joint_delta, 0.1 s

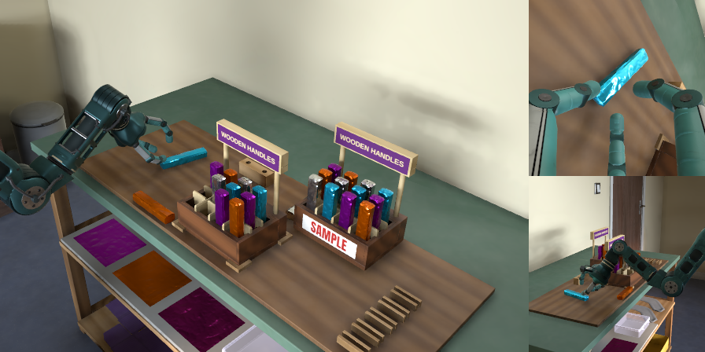R joints -32 23 102 28 -96 71, 530 312 74, 66 22 -72, 61 -71 35, 44, tips 0 -31 153, 26 15 152, -26 15 152. Torso joints 607. Base. Camera 436 -1001 834, 23 80 -55, 96 -26 2

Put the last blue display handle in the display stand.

R500493468492536486502t500499500i501500500m499500500 B500500500
